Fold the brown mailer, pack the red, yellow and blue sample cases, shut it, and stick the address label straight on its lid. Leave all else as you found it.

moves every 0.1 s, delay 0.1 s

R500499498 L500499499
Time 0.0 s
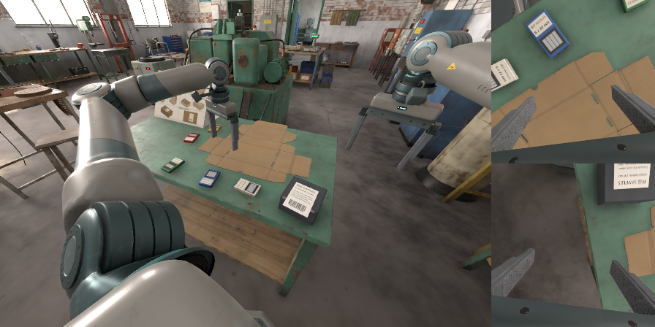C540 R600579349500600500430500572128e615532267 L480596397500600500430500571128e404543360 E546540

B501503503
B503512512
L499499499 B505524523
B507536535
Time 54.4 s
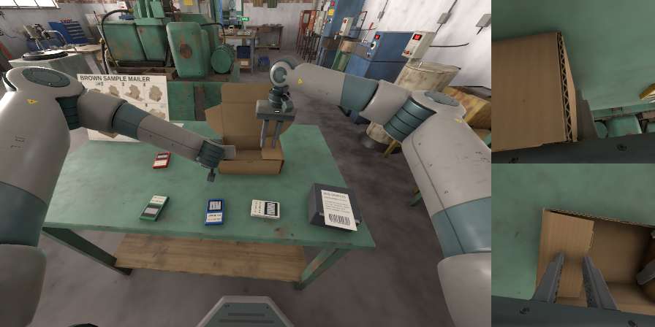C543 R525602379496600500400496499007e597544332 L477617393500560580400500500009e404535331 E501543

R502499499500500480500
R509498499500500485500
R516497499500500492506
R522497499500500498500
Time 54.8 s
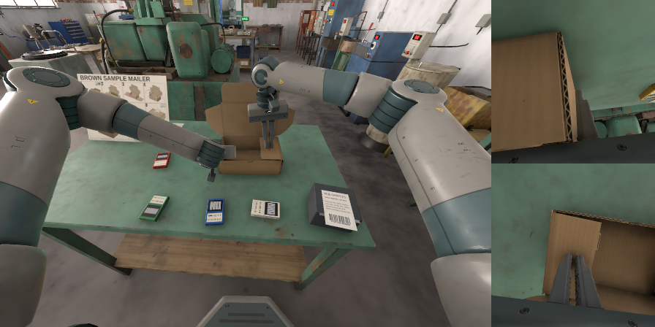C543 R527602379515599500401515499013e590540334 L478617393500560580400501500009e404535331 E501543

R524497499500500501533
R520499499500500506500
R515502499500500511532
R509506499500500517500
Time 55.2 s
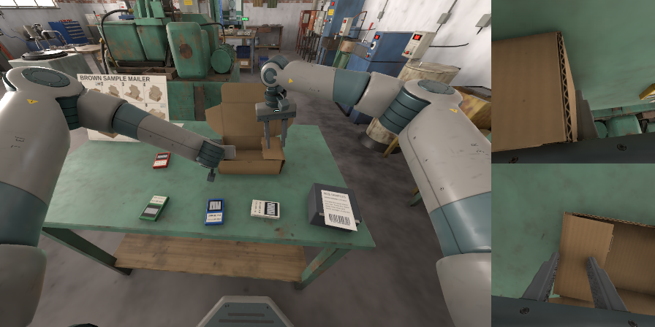C543 R533601379512599500401512499061e595540333 L477617393500560580400500500009e404535331 E501543

R505509499500500520510
R500511499500500520500
R496511500500500517500
R492511500500500512500
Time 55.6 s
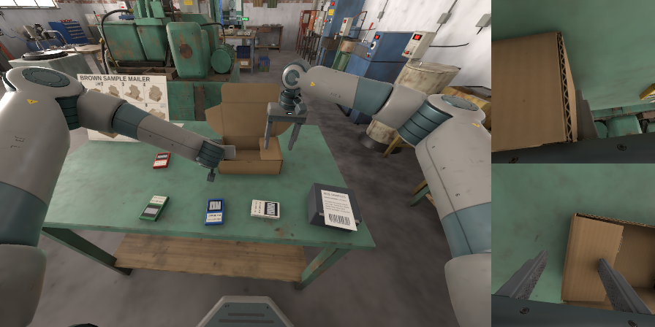C543 R535604379490600500400490499085e607546329 L477617393500560580400500500009e404535331 E501543

R492512500500500507483
R494512499500500502500
R498513499500500498484
R500512499500500493500
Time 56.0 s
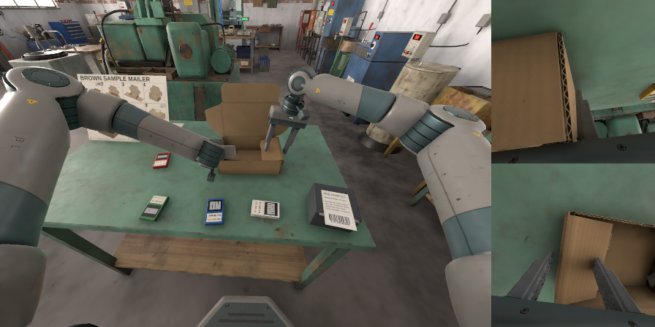C543 R532608379483599500401483499052e610552327 L478617393501560580400500500009e404535331 E501543

R504511500500500489489
R505510499500500485500
R506507499500500483491
R507504499
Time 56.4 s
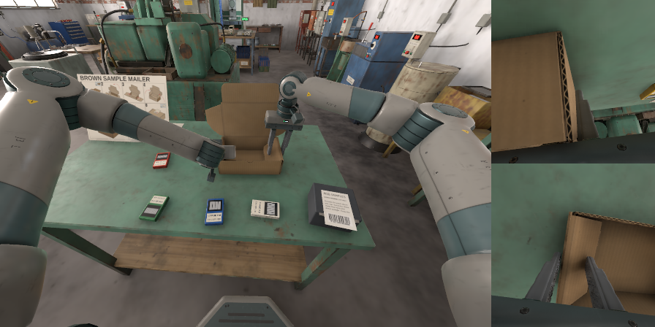C543 R534611379496600500400496499033e605550330 L478617393501560580400501500009e404535331 E501543

R506502500500500496490
R507500500500500502500
R506499500500500505490
R506497500500500504477
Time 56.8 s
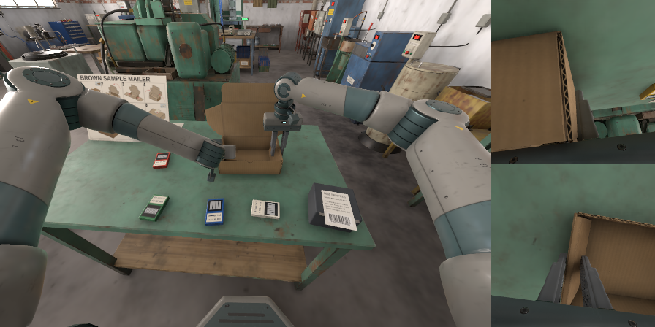C543 R535612379498600499400498499019e605550330 L478617393500560580400501500009e404535331 E501543

R504498499500500503500
hold
hold
hold
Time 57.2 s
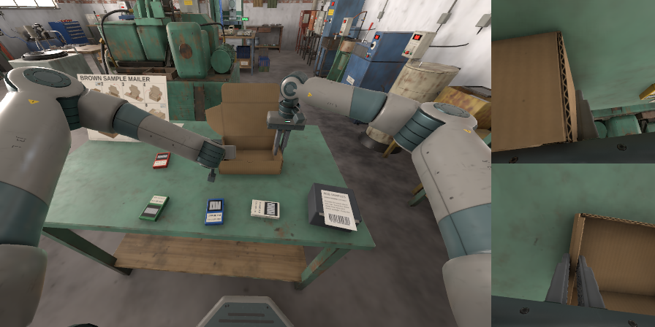C543 R536611379494600499400494500011e607551329 L478617393500560580400501500009e404535331 E501543

hold
R500500499
hold
R500500500503500497500
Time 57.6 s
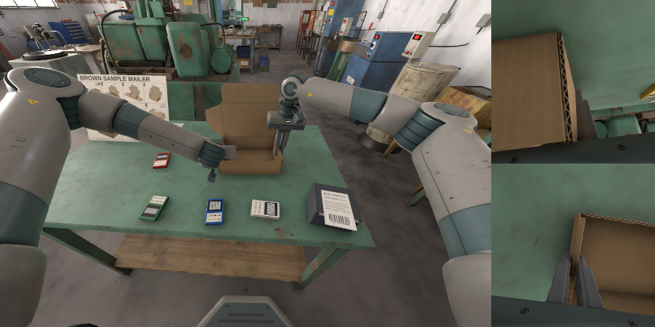C543 R536611379495600499400495500010e607551329 L478617393500560580400501500009e404535331 E501543

R500500501506500495510e497494501
R500500505512500494500
R500500510518499496506
R499501515523499499500
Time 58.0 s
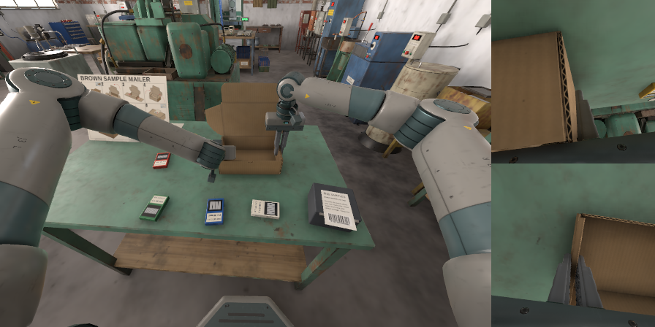C543 R536611380500600505400500500008e607549330 L478617393500558581400501499009e404535331 E501543

R500501517526500500500
R501500519528500501500
R500500518528500500500
R500500516527500500500
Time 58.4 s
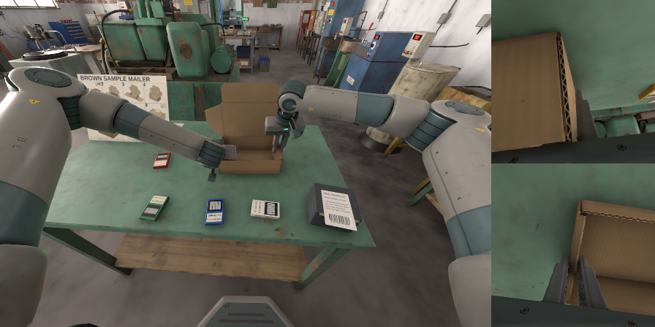C543 R536611386500594534400500499015e613549326 L477617393499560580400501499009e405535331 E501543

R501501516526500500500
R500502515525500500500
R501503516525500500500
R501504516525500500500
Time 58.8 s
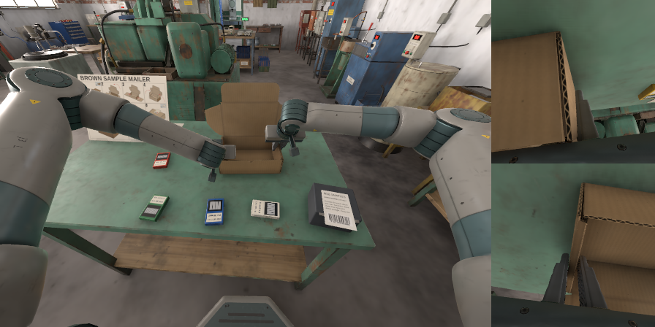C543 R536612390500582557400501499015e616552325 L477617393499560580400501499009e405535331 E501543

R501504516524500500500
R501506512522500500497
R501509509518500500500
R501512505514501500495
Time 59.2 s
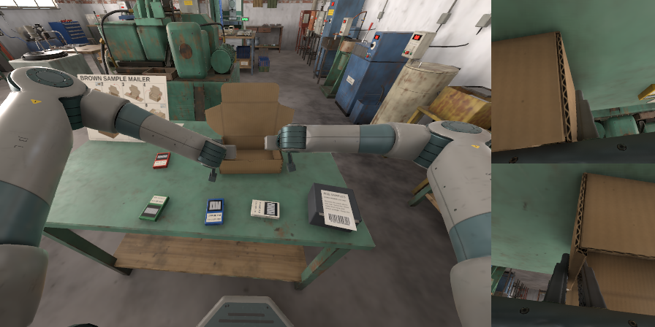C543 R536613395499564577400500499014e618560323 L477617393499560580400501498009e405535331 E501543

R501514503511501499500
R500516501508501499500
R500515500506501499497
R500514500504501500500
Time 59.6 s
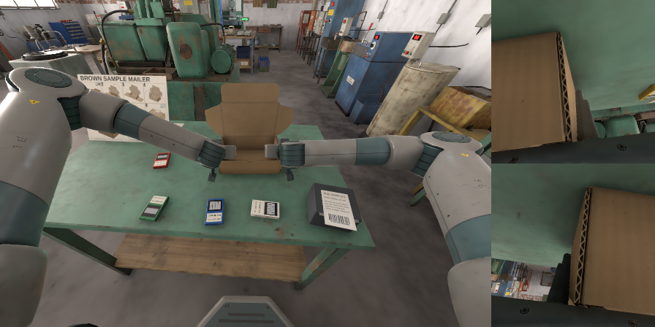C543 R536616396499556583400500499009e619565323 L477617393499560580400501499009e404535331 E501543

R500517500504501500495
hold
hold
R500519500
R500521500503501500507
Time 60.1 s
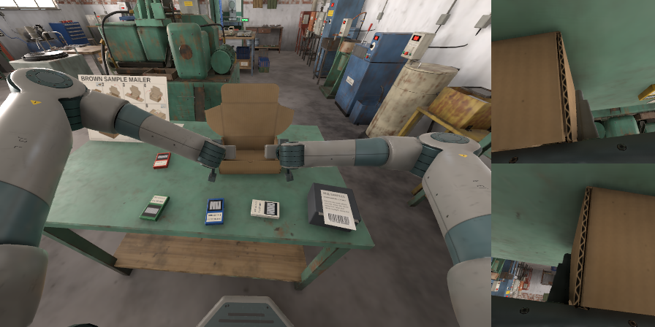C543 R536616396499555583400500499009e618566323 L477617394499560580400501499009e405536332 E501543

hold
R500521500503501500509
hold
hold
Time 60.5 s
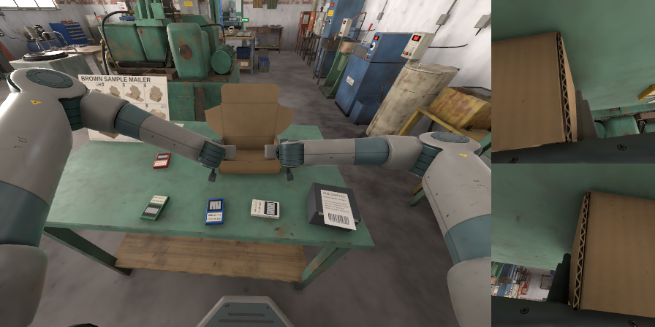C543 R536618396499559581400500499010e618565324 L477617394499560580400501498009e405535332 E501543

hold
R500511501507500499500 L500500500e502501501
R499507501505500499507 L500497500503501501510
R499503500504499499500 L500493499501501501500
R498499500503499500505 L500488497497501501506
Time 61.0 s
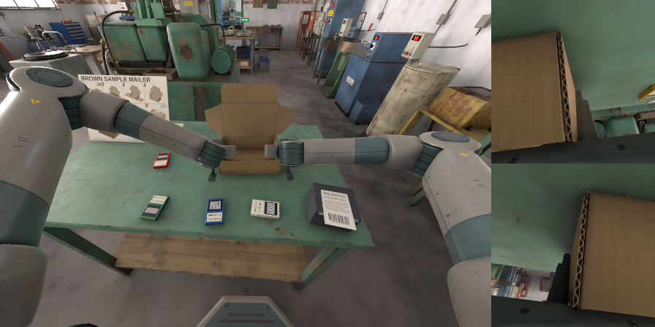C543 R536618396499559580400500499009e618565323 L477617394499560580400501498014e405535332 E501543

R498498500 L499483494490500500500
L499479490483499500500
L500476487478499500500e498461488
L500476486476499500500e501462488
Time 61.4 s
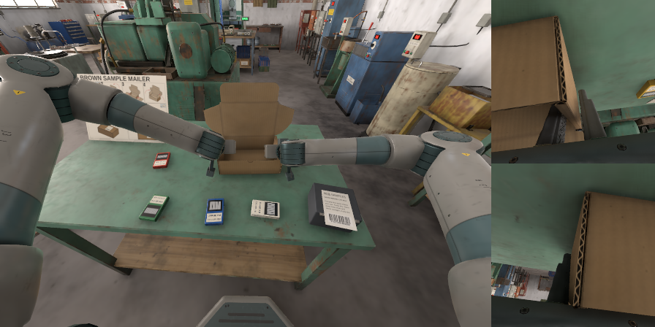C543 R536617395498558581400500498009e619564322 L477612391498569572400499498020e404525328 E501543

L501475485475499499500e502465488
R500501499 L501475485475499499503
R500501496501502499500e495500503 L501473485475500499500
R500501492501504499500 L501472484475500499500
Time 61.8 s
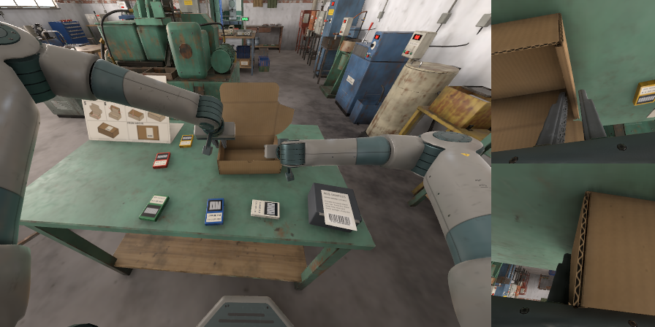C543 R536617395498558581400500498009e619564322 L477604387498586551400499497023e404515324 E501543

R499501488501506499500 L501472483475500499500
R499500486501506500500 L501474480476500499500
R499498489 L501483467481500499500e503493498
R499496494501503500510 L500493452487500500507
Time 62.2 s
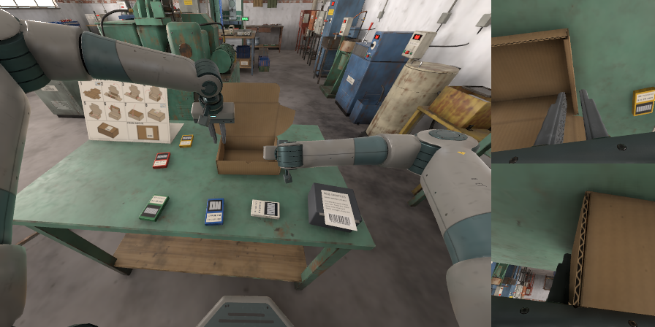C543 R536617392502558581400500503009e617564324 L477596382499596529400500498023e405512323 E501543

R499492495498501500503 L499501440491499500500
R499488494493501500500 L499505435493498500511
R499483491487500500508 L499508434493498500500e487496492
R500481488481500500510 L499511434493498500512e490496493
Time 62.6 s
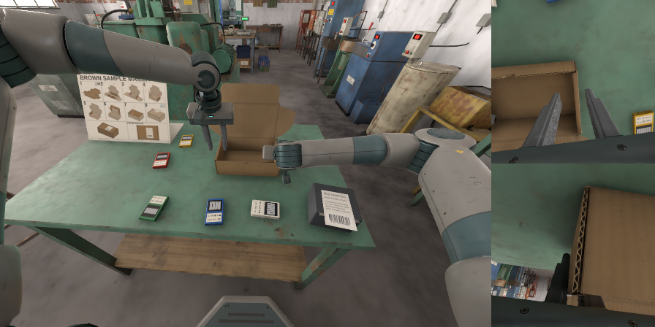C543 R535615390504560580400500505012e616563324 L477595366499599516400500497041e402509321 E501543

R499479485477500501500 L500513434493499500500e492497495
R499478484475500501500 L500515434493498500511e494499497
R498476484475500502500 L501517435493498500500e496501499
R498476484475500502500 L501518436493498500511e499502501
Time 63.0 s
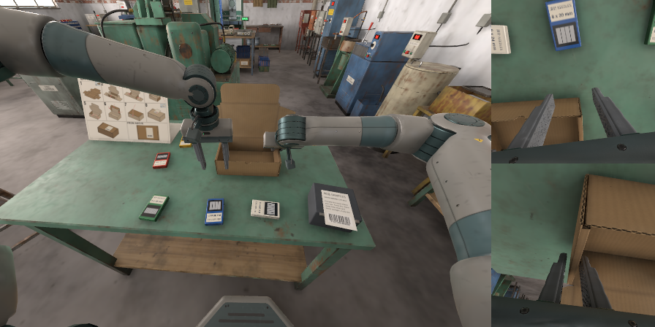C543 R535608386504579561400501505022e615551325 L477600342499600509400500495064e399507318 E501543

R499474483475500502500 L502519436493499499500e502503502
R499472483475500501500 L502517439494499499511
R500467485475498501500 L501513455495499500500
R501462488476495500503 L501506475497499500503
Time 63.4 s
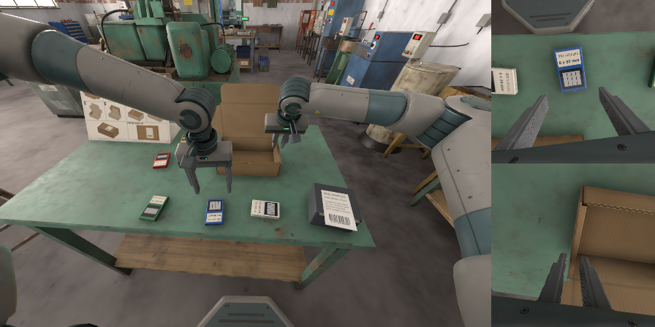C543 R535601381502591540400500505022e613545325 L478605324500600503400500494086e399507318 E501543

R504456494480488499500 L501502490
R508452501485483498512
R513451508489479498500 L500500498
R517452513491477498514
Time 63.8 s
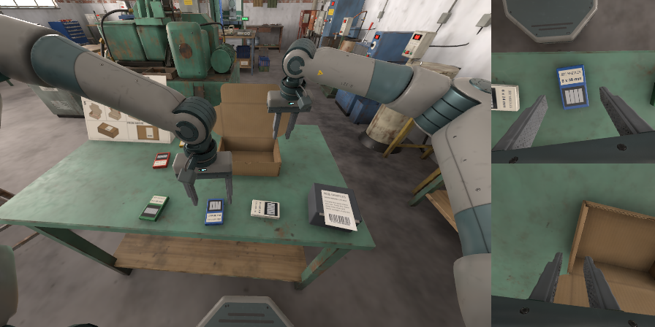C543 R536588379500598518400501494036e609537326 L478607318499600500400499493089e400507319 E501543

R522455517491477498500e487477500
R525457520492477498529e484470499
R528458522492477498500e480470500
R527461522493478498500e476470501
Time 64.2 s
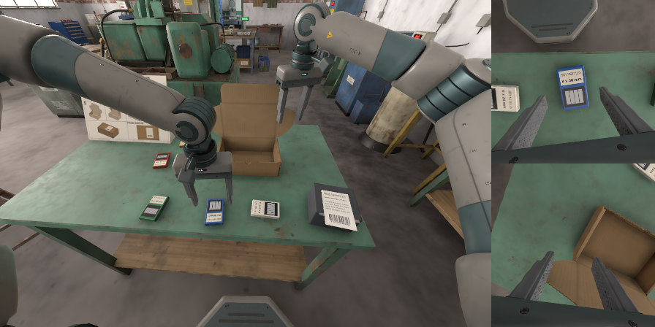C543 R543573384499600507405501469079e605529326 L478607318499600500400499493089e400507319 E501543

R520471516495484498500e479480502
Re486488501
hold
hold
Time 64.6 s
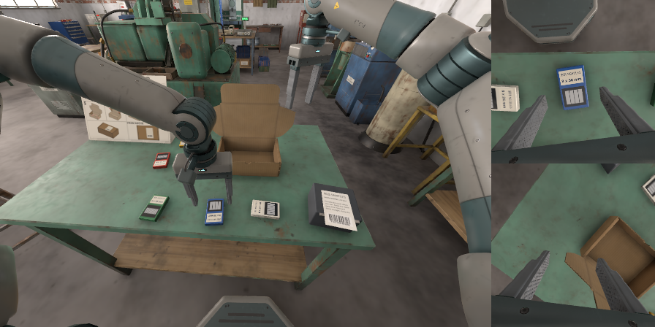C543 R550563390500600499413499450079e600521326 L478607318499600500400499493089e400507319 E501543

hold
hold
hold
hold
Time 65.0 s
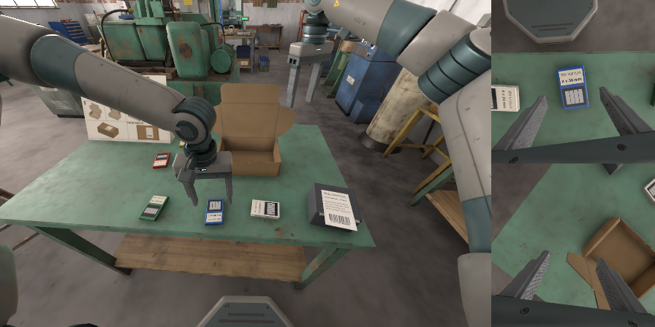C543 R550563391500600500413500450079e599520326 L478607318500600500400500493089e400507319 E501543

L499499499
hold
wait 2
L500517498
L501533498500500500493
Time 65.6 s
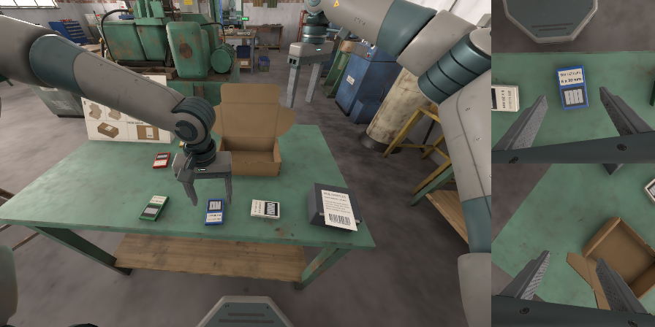C543 R550563391500600500413500450079e599520326 L478607318500600500400500493089e400507319 E501543

L501541497
L501536499
L500523499
hold
